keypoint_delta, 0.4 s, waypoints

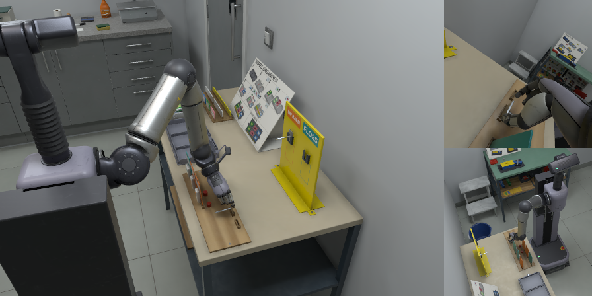R 18 846 904, 33 94 9, 29 -1 -96, 25, tips 12 13 104, 12 65 105, 5 36 63, -8 34 56. Base. Camera 1744, -1 57 82, 100 1 0

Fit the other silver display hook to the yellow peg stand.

R500513499498499505501500496t500500500i500500500m500500500r500500500 B500500500
